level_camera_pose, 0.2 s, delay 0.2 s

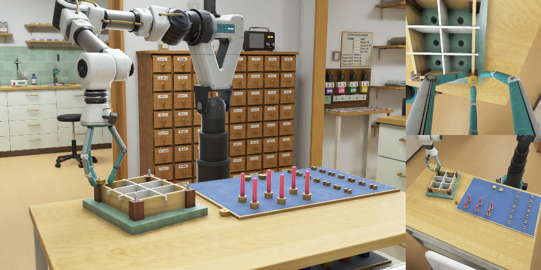R -272 306 1169, 0 100 -1, -98 0 -18, 38, tips 0 -26 199, 22 13 199, -22 13 199. Base. Camera 1145, 0 16 99, 100 0 0
R432576542500600499402500482038t500500500i500500500m500500500 B500500500

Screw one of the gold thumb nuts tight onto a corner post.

R432576542500600499402500482024t500508500i493496500m507497500
